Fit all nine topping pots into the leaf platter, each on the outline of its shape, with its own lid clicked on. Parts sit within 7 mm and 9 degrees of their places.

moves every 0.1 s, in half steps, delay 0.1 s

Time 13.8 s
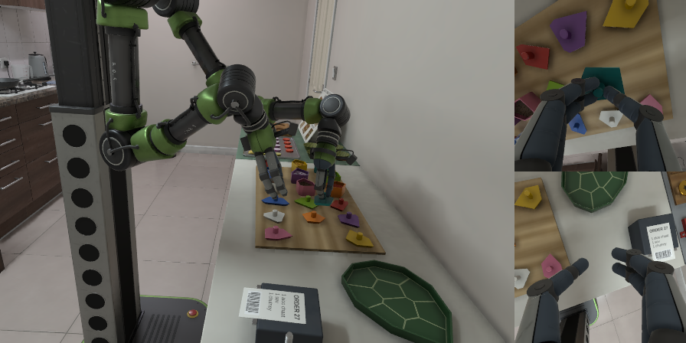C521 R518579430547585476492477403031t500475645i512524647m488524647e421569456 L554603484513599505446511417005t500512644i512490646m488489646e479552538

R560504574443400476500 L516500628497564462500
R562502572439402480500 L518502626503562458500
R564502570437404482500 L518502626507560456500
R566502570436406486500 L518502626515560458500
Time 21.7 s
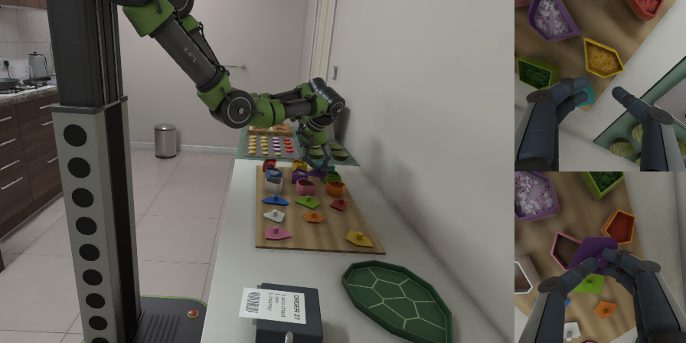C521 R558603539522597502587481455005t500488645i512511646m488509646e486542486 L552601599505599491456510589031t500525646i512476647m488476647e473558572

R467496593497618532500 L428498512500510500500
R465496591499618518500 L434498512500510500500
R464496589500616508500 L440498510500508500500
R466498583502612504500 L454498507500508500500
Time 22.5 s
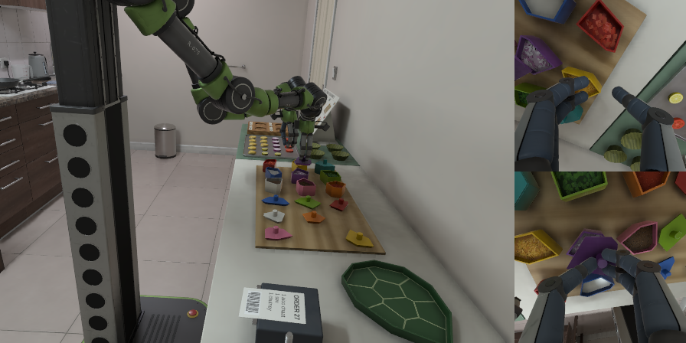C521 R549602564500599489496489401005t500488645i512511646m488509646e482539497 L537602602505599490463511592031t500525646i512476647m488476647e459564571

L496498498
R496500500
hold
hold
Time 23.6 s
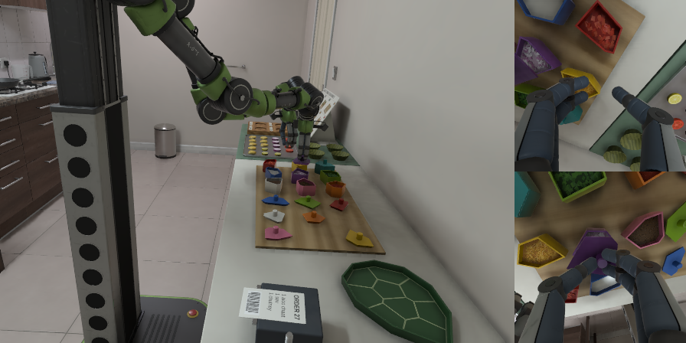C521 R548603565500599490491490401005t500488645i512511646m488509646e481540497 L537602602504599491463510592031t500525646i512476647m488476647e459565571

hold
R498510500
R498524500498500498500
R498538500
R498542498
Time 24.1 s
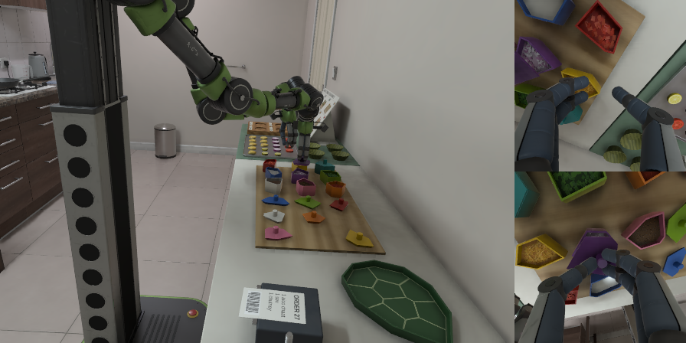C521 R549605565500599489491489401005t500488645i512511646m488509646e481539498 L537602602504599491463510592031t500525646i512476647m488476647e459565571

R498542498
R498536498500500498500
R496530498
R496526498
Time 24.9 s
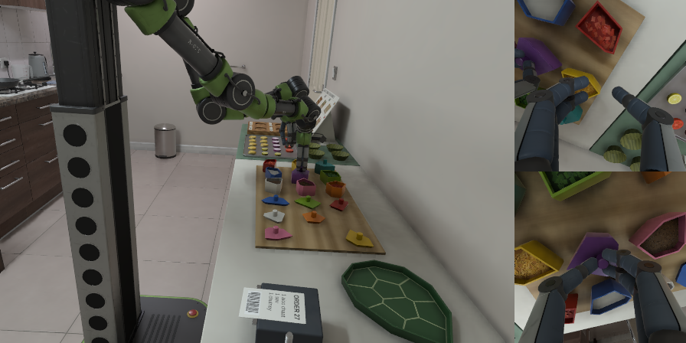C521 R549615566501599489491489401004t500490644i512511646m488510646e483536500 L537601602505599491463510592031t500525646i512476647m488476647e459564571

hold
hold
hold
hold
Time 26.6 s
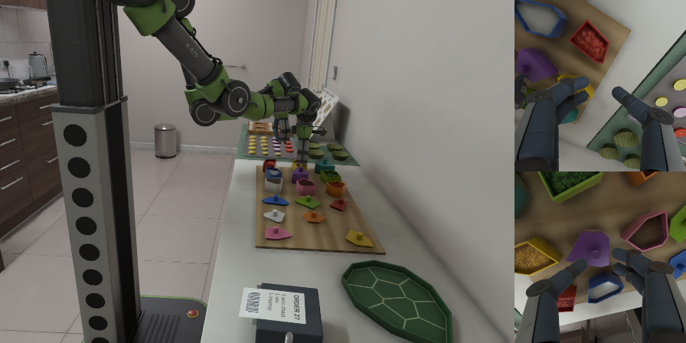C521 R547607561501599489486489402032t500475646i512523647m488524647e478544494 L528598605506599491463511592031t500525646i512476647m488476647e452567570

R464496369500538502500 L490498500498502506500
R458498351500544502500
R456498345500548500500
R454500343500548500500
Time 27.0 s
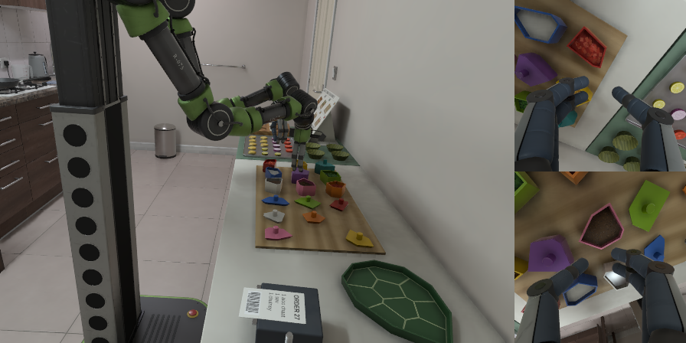C521 R541606538497599490464490407031t500475646i512523646m488524647e465558478 L527598605504599490464510593031t500525646i512476647m488476647e452567570

R454500341498548502500 L496498498
R456500341498548502500
R456500341498548502500
R456500341500548500500
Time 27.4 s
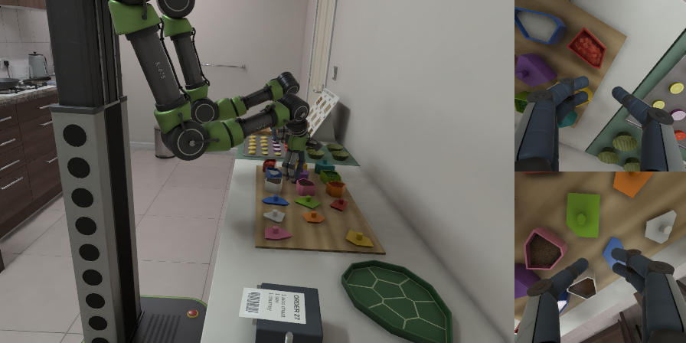C521 R534606513494599491440490421031t500475646i512523646m488524647e451566465 L527598605504599490464510593031t500525646i512476647m488476647e452567570

R454500343500546502500
R454500341498546502500
R456500343498546502500
R456504345498546500500
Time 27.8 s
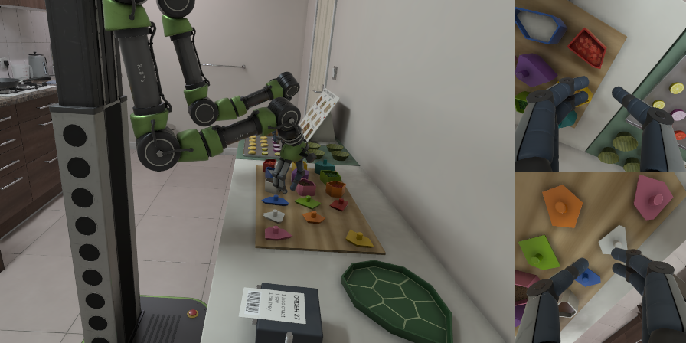C521 R527606487492599494421490439031t500475646i512523646m488524647e437569455 L527598605504599490464510593031t500525646i512476647m488476647e452567570

R458508351500546500500
R464524375498538500500
R473536405498530500500
R482538442
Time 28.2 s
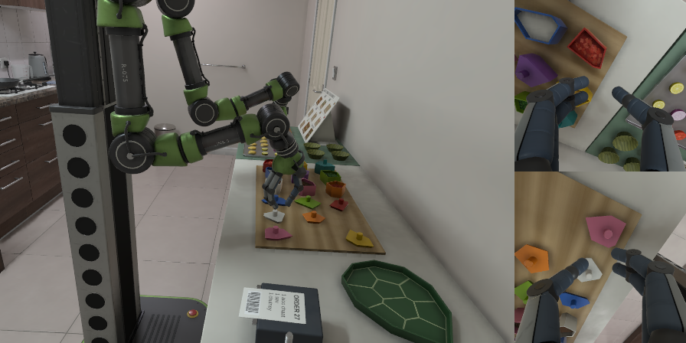C521 R521609465490599496410490459031t500475646i512523646m488524647e426570453 L527598604504599490464510593031t500525646i512476647m488476647e452567570

R489532470
R496518488
hold
hold
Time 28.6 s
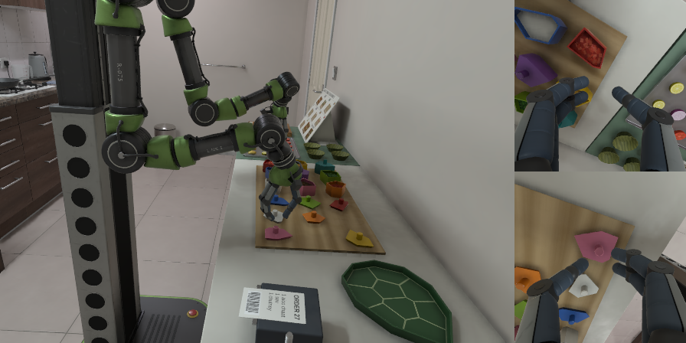C521 R520613462490599496408489462031t500475646i512523646m488524647e424569453 L527598605504599490464510593031t500525646i512476647m488476647e452567570

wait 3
R498500500
R498500502 L498500500
hold
hold
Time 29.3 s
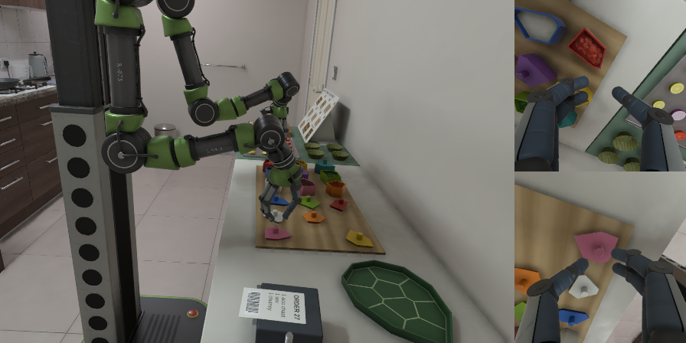C521 R520614462490599496408489462031t500475646i512523646m488524647e424569453 L527598605504599490464510593031t500525646i512476647m488476647e452567570

hold
R500518498t500504500i500496500m500496500
R500536498t500505500m500495500
R500546498t500505500i500496500m500495500 L498498500
R498544500t500505500i500496500m500495500
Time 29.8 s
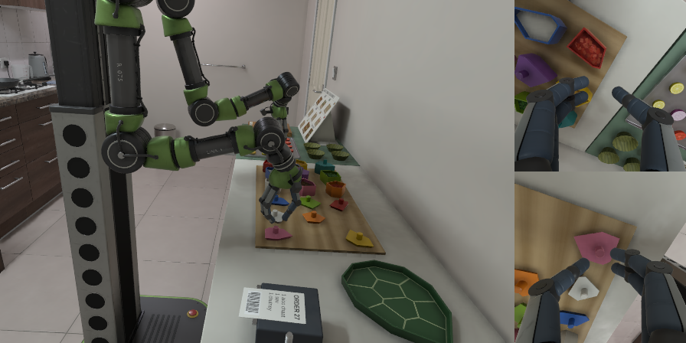C521 R520617462490599496408489462025t500479646i512520646m488520647e423569453 L527599605504599490464510593031t500525646i512476647m488476647e452567570

R498530500t500505500i500496500m500495500
R498520500t500505500i500496500m500495500
Rt500505500i500496500m500495500
Rt500505500i500496500m500495500
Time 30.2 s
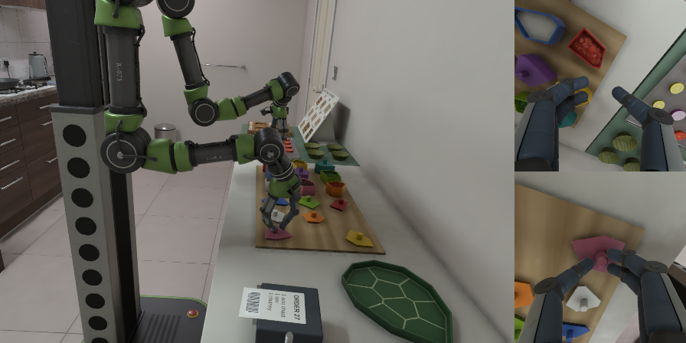C521 R520622462490599496408489462014t500484646i512516646m488515647e423569453 L527598605504599490464510593031t500525646i512476647m488476647e452567570

Rt500505500i500496500m500495500
Rt500505500i500495500m500495500
Rt500501500i500499500m500499500
Rt500504498i500497499m500497499
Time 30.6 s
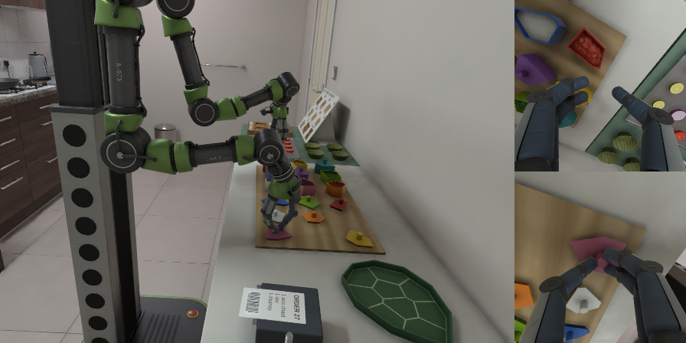C521 R520622462490599496408489462007t500488646i512513647m488511647e423569453 L527598605504599490464510593031t500525646i512476647m488476647e452567570

Rt500508496i500495497m500494497
Rt500510495i500493497m500492496
hold
Rt500509496i500492497
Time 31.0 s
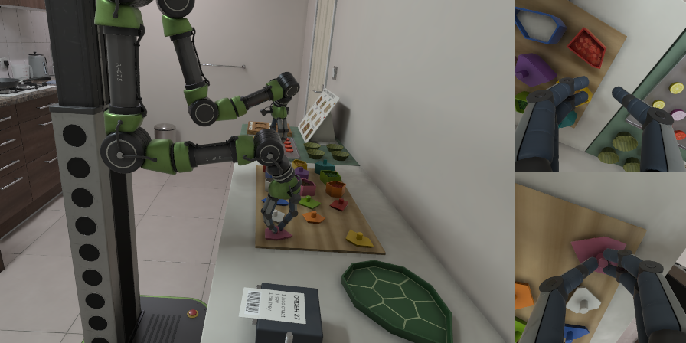C521 R520623462490599496408489462005t500490645i512513646m488510646e423569453 L527598605504599490464510593031t500525646i512476647m488476647e452567570

R498492500
R498482500
R500458508500496500500
R507428522500486500500
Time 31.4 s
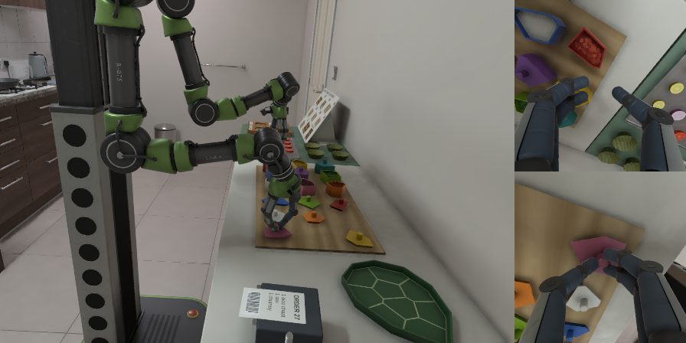C521 R520620462490599496408489461005t500490645i512512646m488510646e423569453 L527598605504599490464510593031t500525646i512476647m488476647e452567570

R519408551500466500500
R532404587500442500500
R543422619500422500500
R550450639502410500500
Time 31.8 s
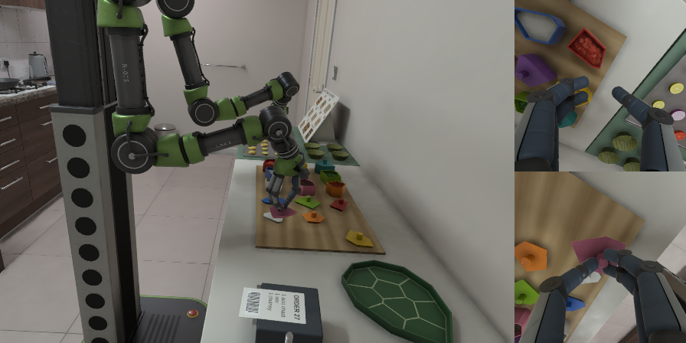C521 R525606474492599493422489438005t500490645i512512646m488510646e433569454 L527598605504599490464510593031t500525646i512476647m488476647e452567570

R554474647502404500500
R554490651502402500500
R554494651502400500500
R554498651502400500500
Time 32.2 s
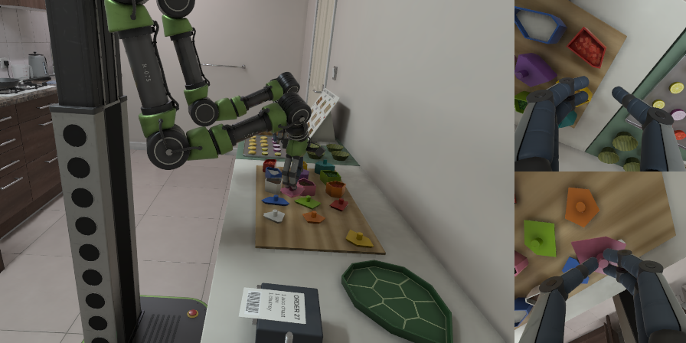C521 R534603498497599489466489406005t500490645i512512646m488510646e450567460 L527599605504599490464510593031t500525646i512476647m488476647e452567570

R554498651504400500500
R554498651504402500500
R550498645504404500500
R548496635504410500500
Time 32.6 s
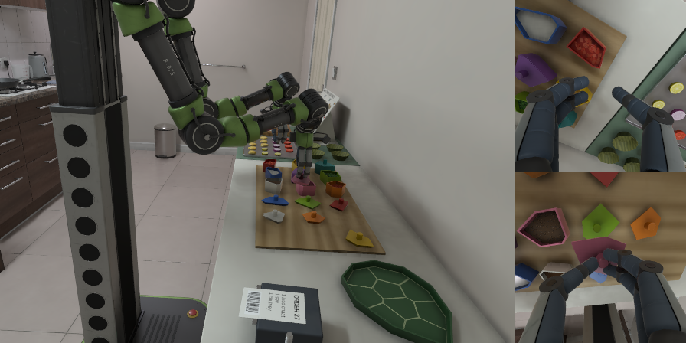C521 R542603520502599489515489402005t500490645i512512646m488510646e465561470 L527599605504599490464510593031t500525646i512476647m488476647e452567570

R537496609504426500500
R526496575502448500500
R511496542502470500500
hold
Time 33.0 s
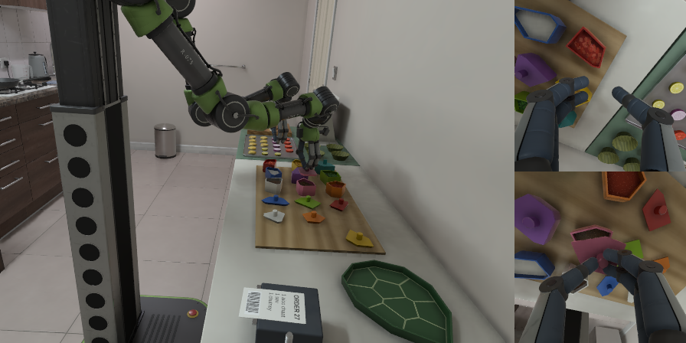C521 R549603538506600492554490417005t500490645i512512646m488510646e481547484 L527599605504599490464510593031t500525646i512476647m488476647e452567570

hold
hold
R500498498
hold
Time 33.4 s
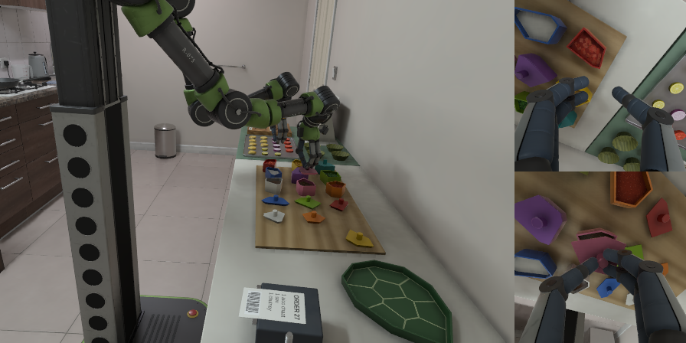C521 R549602539506600493556491418005t500490645i512512646m488510646e481547484 L527598605504599490464510593031t500525646i512476647m488476647e452567570

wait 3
R498498496
hold
R498498496
R498498496
hold
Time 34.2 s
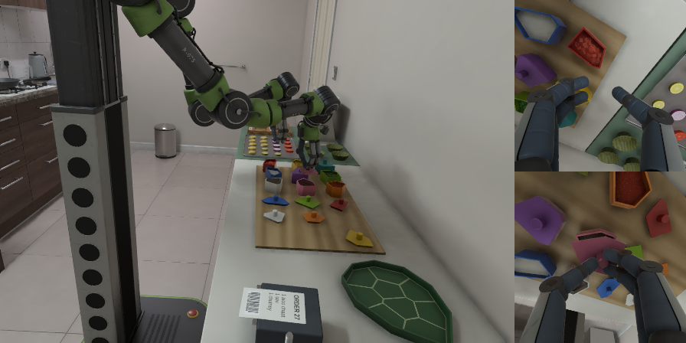C521 R550602539506600493556491418005t500490645i512512646m488510646e481547484 L527599605504599490464510593031t500525646i512476647m488476647e452567570

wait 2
R496514498502498498500
R494528498502496498500
R494542498502496498500
R496546498
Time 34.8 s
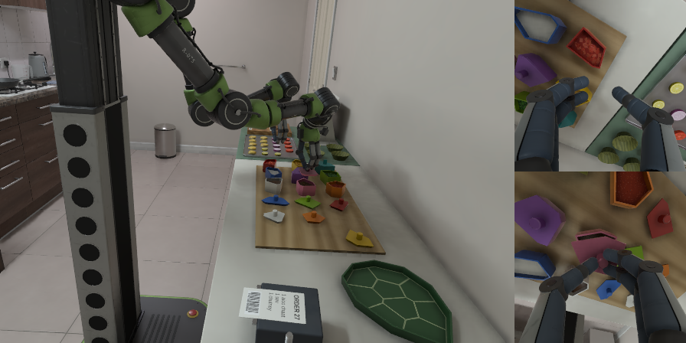C521 R549604539506600493556491418005t500490645i512512646m488510646e481547484 L527599605504599490464510593031t500525646i512476647m488476647e452567570

R498542496500498498500
R498536496
R498530498
R496528498
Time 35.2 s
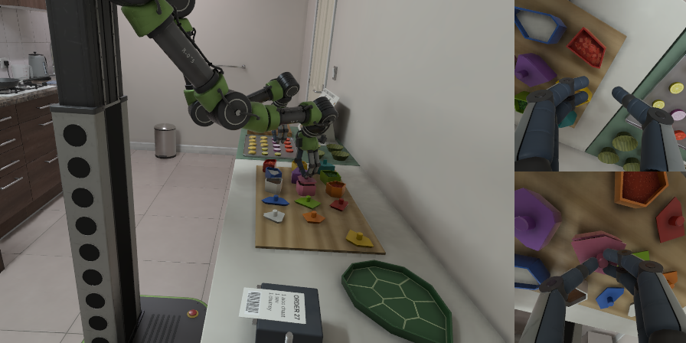C521 R549612539507600493558490419005t500490645i512512646m488510646e481547484 L527599605504599490464510593031t500525646i512476647m488476647e452567570

R496524498
R498522498
Rt500507498i500492497m500492498
R498518496
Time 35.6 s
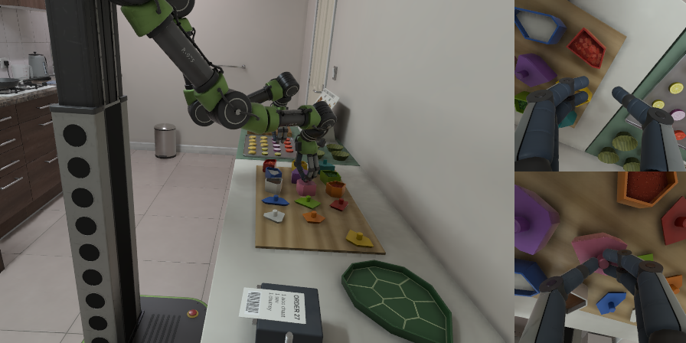C521 R549615539508599494558490419003t500491644i512512646m488510646e481547484 L527598605504599490464510593031t500525646i512476647m488476647e452567570

hold
R498516496t500508497i500494498m500493498
hold
hold
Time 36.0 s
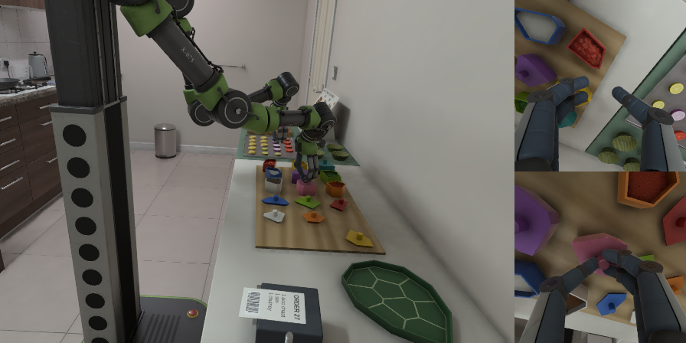C521 R549615539508599494558490419003t500491644i512512645m488510646e482547484 L527598605504599490464510593031t500525646i512476647m488476647e452567570

R498510496t500504499i500497499m500496499
R498506496t500499500i500499500m500499500
R498504496t500498500i500501500m500501500
Rt500497500i500503500m500503500
Rt500496500i500504500m500504500 L504498490500502500500
R496500496t500490501i500510501m500510501 L509498476500508500500
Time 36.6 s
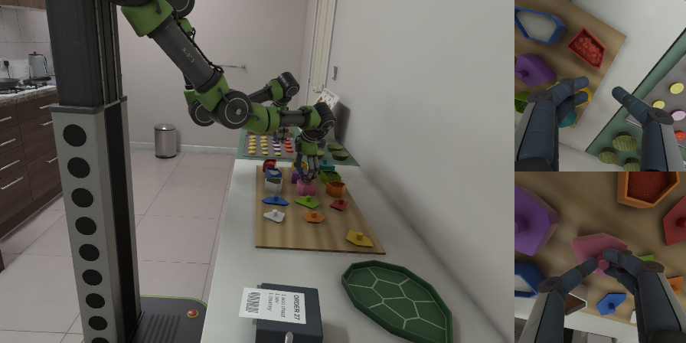C521 R549615539508599493558490419007t500489644i512513645m488511646e481547484 L527599605504599490464510593031t500525646i512476647m488476647e452567570

R496488496t500485502i500513501m500514501 L528498445500520500500
R496474494t500483502i500510501m500513501 L548498413500534500500
R491446482500502500500t500486501i500503500m500506500 L565498384500544500500
R483424462500506500500t500497500m500501500 L574498366500550500500
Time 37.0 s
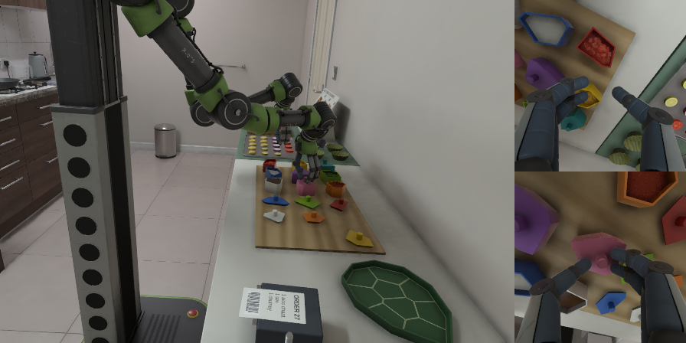C521 R549613539508599493558490419033t500474645i512525646m488524647e480548483 L533599596502599490476510596031t500525646i512476647m488476647e455566568

R468426425500514500500t500503500 L578498356500554498500
R455444391500520502500i500499500 L580498352500556498500
R444470366498524502500m500499500 L580498352498556498500
R440486354498526502500 L580498352498556500500
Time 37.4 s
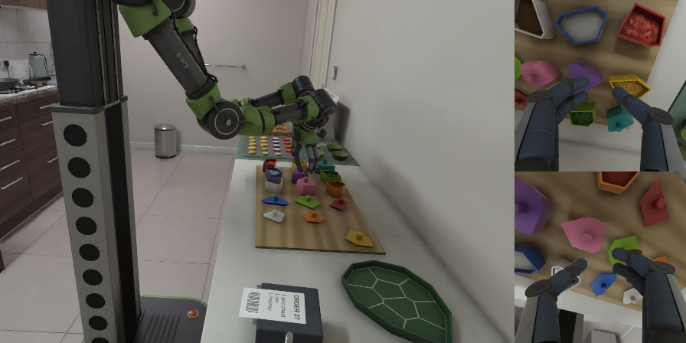C521 R544602526507600493551491415032t500475645i512524646m488524647e471557474 L546599572499600490506510599031t500525646i512476647m488476647e463563561

R438496348498528502500 L582498354498556498500
R436498346498528502500 L582498354498556498500
R436500346498528502500 L582498354498556498500
R436500348496528502500 L580504354498556498500
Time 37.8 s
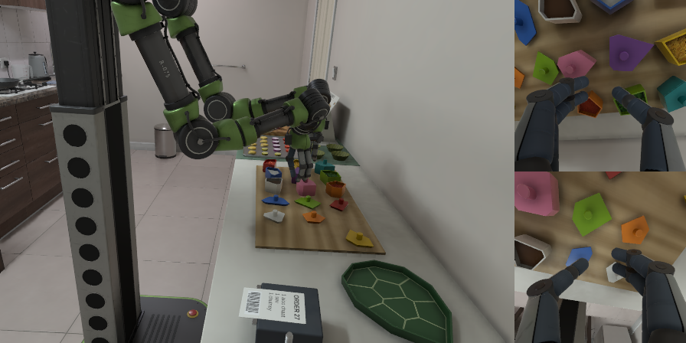C521 R534601501505600492537491408031t500475645i512523646m488524647e456565461 L560599548495599491537510592031t500525646i512476647m488476647e474558553

R438500356496526502500 L580522356498556498500
R444500370496524502500 L576542362498554498500
R459500403498518502500 L565564384498544498500
R472500437498512502500 L548574413498534498500
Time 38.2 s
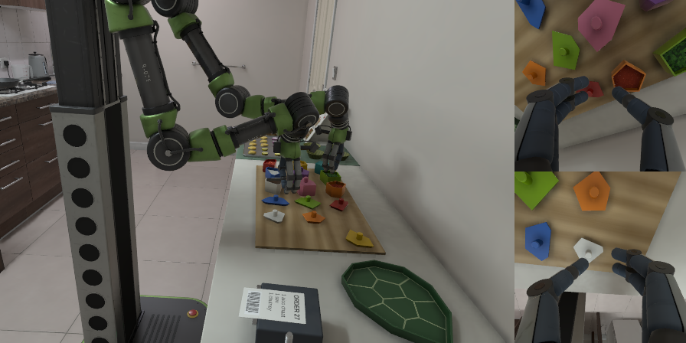C521 R525601478503600491524490403031t500475645i512523646m488524647e444568455 L573603524492599492564511576031t500525646i512476647m488476647e485548543

R485500468 L529566449498520498500
L513546478
L504524494
L498510500500502498500
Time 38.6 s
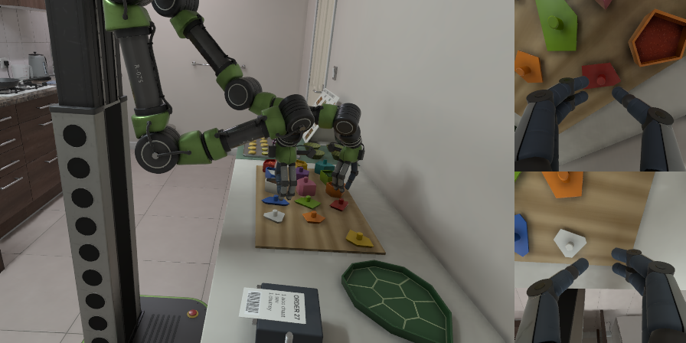C521 R523602472502599490520490403031t500475645i512523646m488524647e442569454 L578613515491599493573511568031t500525646i512476647m488476647e490543539

hold
hold
hold
hold
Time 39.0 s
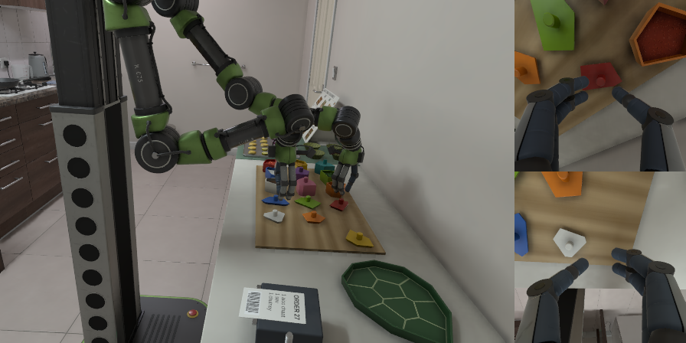C521 R522602472502599490520490403031t500475645i512523646m488524647e442569454 L578614515492599493573510567031t500525646i512476647m488476647e490544539

hold
L498498502
R498500504 L498498504
hold
R498500504
L498498502
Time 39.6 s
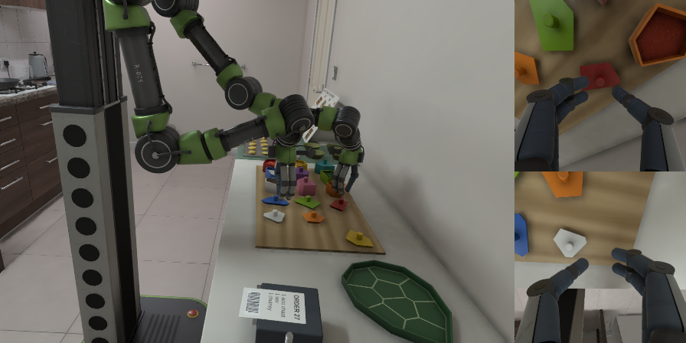C521 R522602473502599490520490403031t500475645i512523646m488524647e442569454 L578614515492599493573511567031t500525646i512476647m488476647e490544539

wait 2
L498516500t500495500i500505500m500506500
L498532500
L496542500t500495500i500505500m500506500
L496540500t500495500i500506500m500506500
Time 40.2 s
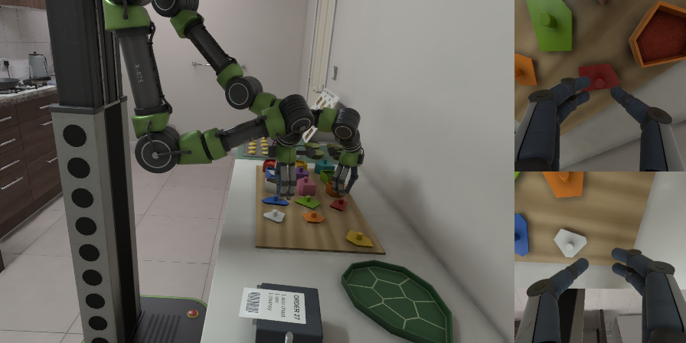C521 R522602473502599490520490403031t500475645i512523646m488524647e442569454 L578617515492599493573511567023t500521646i512480647m488481647e491543539

L498530500t500495500i500505500m500506500
L498518500t500495500i500506500m500506500
Lt500495500i500506500m500506500
Lt500495500i500506500m500506500
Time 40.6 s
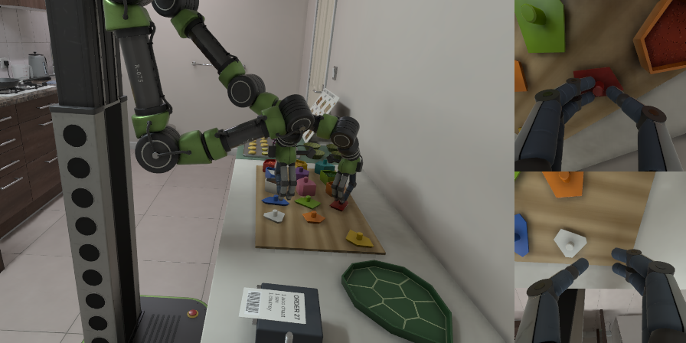C521 R523602473502599490520490403031t500475645i512523646m488524647e442569454 L578622515492599493573511567012t500516646i512486647m488487647e492541538

Lt500495500i500506500m500506500
Lt500498499i500502499m500502499
Lt500495498i500504498m500504498
Lt500491495i500506496m500507496
Lt500490495i500507496m500508496
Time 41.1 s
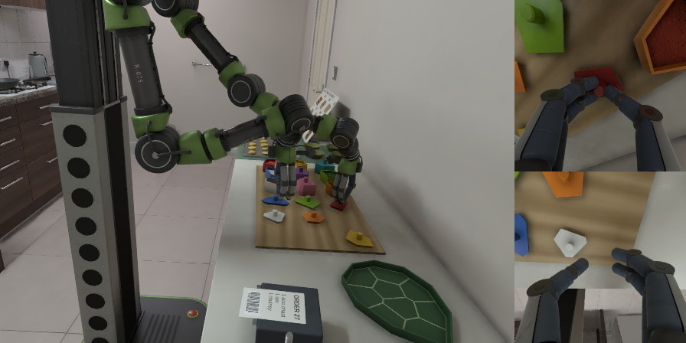C521 R522602473502599490520490403031t500475645i512523646m488524647e442569454 L578623515492599493573510567006t500513646i512489647m488490647e492541538

Lt500490496i500508497
hold
hold
hold
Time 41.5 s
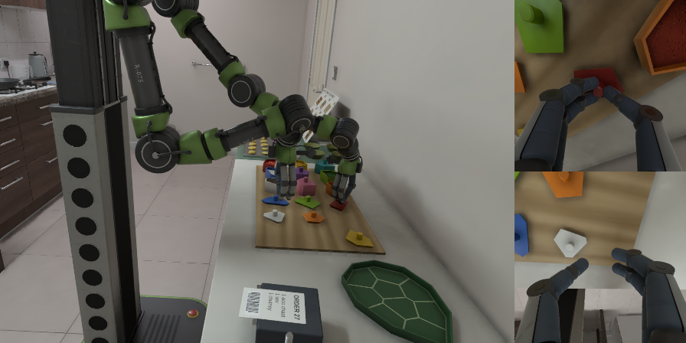C521 R523602473502599490520490403031t500475645i512523646m488524647e442569454 L578623515492599493573510567004t500512645i512489646m488491646e492541538

L498486502
L496472504
L488440514500498498500
R498498502 L475414533500496500500
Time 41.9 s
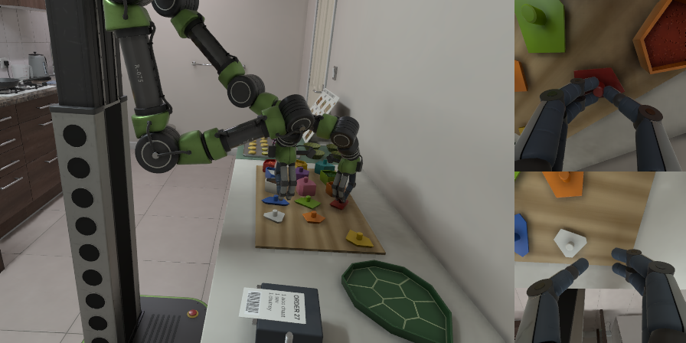C521 R523602473502599490520490403031t500475645i512523646m488524647e442569454 L578620516492599493573510567004t500512645i512489647m488491646e490543539

R500498510500504500500 L452402563498490500500
R505498526500508500500 L431410592498488500500
R514498558500516500500 L413436616500484500500
R525498591500524498500 L406464627500484500500
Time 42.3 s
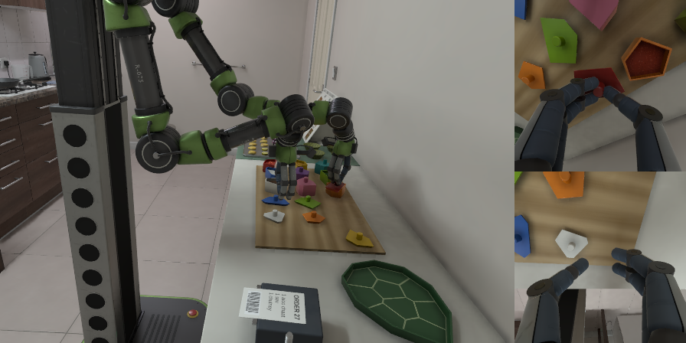C521 R523602475502599490517490402031t500475645i512523646m488524647e443568455 L571605526494599492570510571004t500512645i512489647m488491646e478555547

R533498623500530498500 L404486633500482502500
R540500641500536498500 L404496633500482502500
R542498649500538500500 L404500633502482502500
R542498653502540500500 L402500633502482502500
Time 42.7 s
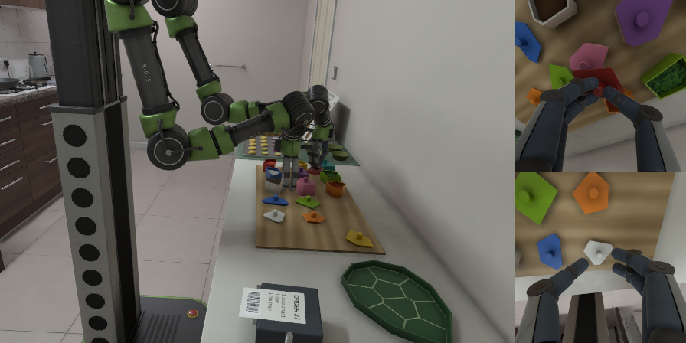C521 R529602494500599489500489401031t500475645i512523646m488524647e450567460 L555603547495599491562510577004t500512645i512489647m488491646e462564557

R542498653502540498500 L402500633502482502500
R542498653502542498500 L402500631500482500500
R542498653502542498500 L402500629500484500500
R542498653502540498500 L404500627502484500500
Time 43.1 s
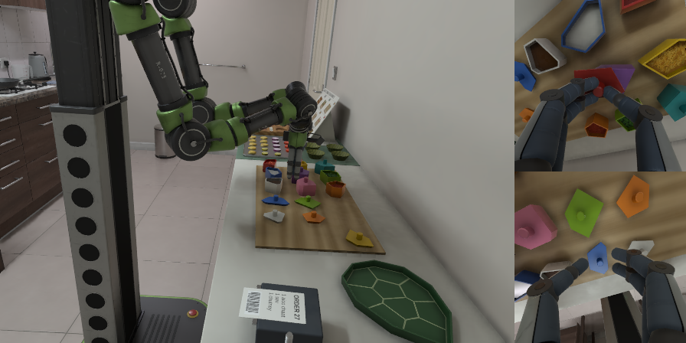C521 R536602520497599489477488403031t500475645i512523646m488524647e461562471 L539603569495599491554510584004t500512645i512489647m488491646e447568563

R542498653502540498500 L409498621502484502500
R542498651502540498500 L419498608502484502500
R542498647502540498500 L438498582
R540498639502538498500 L457500551502492500500
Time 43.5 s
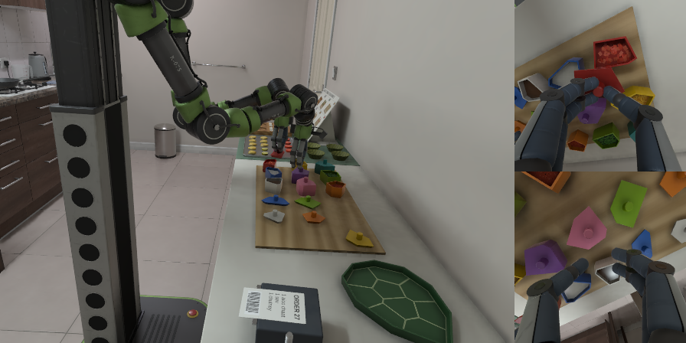C521 R544602545494599490455488411031t500475645i512523646m488524647e471553486 L525603589496599490546511588004t500512645i512489647m488491646e436569565

R531506615502532498500 L477498525
R522514583502524496500
R511518548
R507516520 L498498498
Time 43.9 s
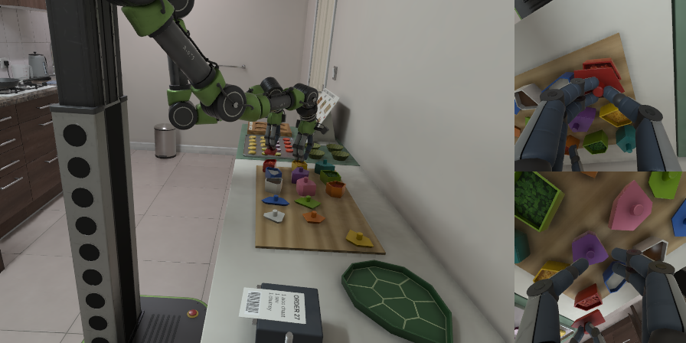C521 R549604564493599491441489420031t500475645i512523646m488524647e478542497 L521603594496599491544510589004t500512645i512489647m488491646e434569564

hold
hold
R498500498500500500500
hold
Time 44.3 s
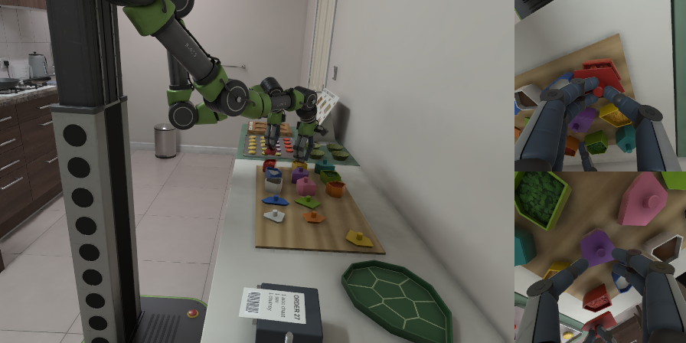C521 R550605566494599492439490421031t500475645i512523646m488524647e478541498 L521603594496600491544510589004t500512645i512489647m488491646e434569564

hold
hold
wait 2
R498498494 L498496494
hold
